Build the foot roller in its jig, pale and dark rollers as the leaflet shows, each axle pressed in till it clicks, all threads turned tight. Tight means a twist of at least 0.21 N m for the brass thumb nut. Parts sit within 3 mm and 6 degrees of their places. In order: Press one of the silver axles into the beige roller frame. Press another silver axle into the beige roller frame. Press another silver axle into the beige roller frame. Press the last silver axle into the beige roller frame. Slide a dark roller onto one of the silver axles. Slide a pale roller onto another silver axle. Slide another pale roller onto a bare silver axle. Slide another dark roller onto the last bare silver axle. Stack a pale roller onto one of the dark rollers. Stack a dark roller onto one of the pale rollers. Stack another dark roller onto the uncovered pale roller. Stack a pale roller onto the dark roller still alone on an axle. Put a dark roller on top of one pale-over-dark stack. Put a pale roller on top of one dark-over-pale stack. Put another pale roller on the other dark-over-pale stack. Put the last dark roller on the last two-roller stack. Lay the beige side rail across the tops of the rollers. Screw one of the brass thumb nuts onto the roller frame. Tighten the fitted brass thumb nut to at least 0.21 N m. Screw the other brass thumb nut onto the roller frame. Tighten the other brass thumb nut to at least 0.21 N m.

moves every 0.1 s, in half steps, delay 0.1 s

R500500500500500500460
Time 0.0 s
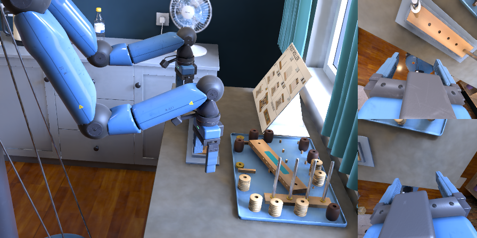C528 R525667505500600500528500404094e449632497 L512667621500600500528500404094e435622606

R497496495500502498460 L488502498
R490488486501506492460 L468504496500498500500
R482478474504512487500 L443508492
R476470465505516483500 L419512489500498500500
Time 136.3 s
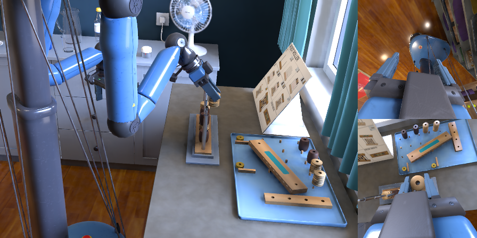C528 R540647579564576495493499400036e464649529 L432692645500600500567500426094e374642591

R478500529
R483508525
R492506514
hold
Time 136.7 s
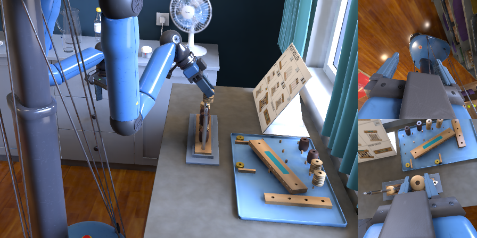C528 R535648585564577495492499400036e466649531 L432692645500600500567500426094e374642591

R500500500
hold
R498502499
R498514496
R496526495501500498500
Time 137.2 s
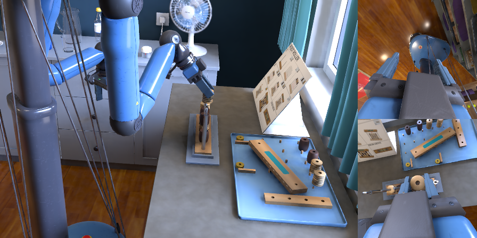C528 R535648585564577495493499400036e466649531 L432692645500600500567500426094e374642591

R496532495
R499538497
R501554498
R500572500
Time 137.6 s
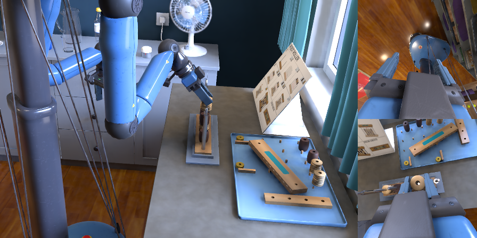C528 R535657584565576495492500400036e463649526 L432692645500600500567500426094e374642591

R502578501
R500576500
R500560500
R500542500
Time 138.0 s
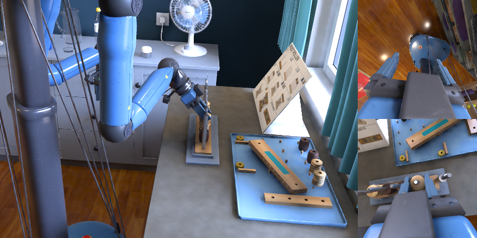C528 R535673584565576495492500400036e459649520 L432692645500600500567500426094e374642591

R500520500
hold
hold
R500500500500500500510
R500500500500500500503
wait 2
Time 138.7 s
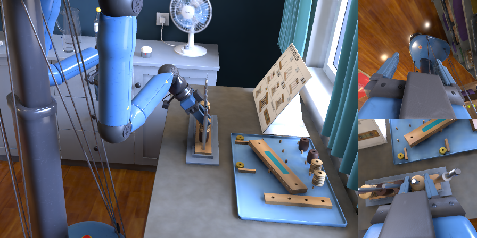C528 R535677584565576495493500400036e459648519 L432692645500600500567500426094e374642591

hold
hold
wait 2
R486486501
R471472502
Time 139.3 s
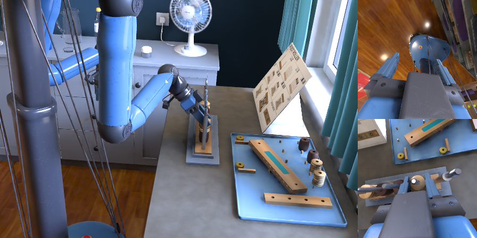C528 R535677584565576495493500400039e459648519 L432692645500600500567500426094e374642591

R462460501
R464448502500498500514
R492438502499498502500
R525434501501496503500
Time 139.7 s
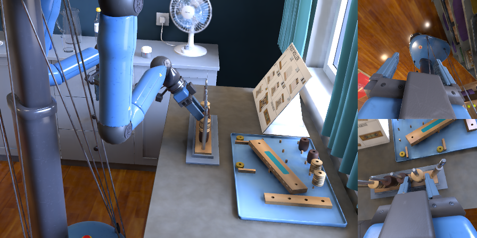C528 R528668585565576496493500400039e459648517 L432692645500600500567500426094e374642591

R556436500501496503500
R576442501499496502500
R592460501499494502500
R598480500499494502500
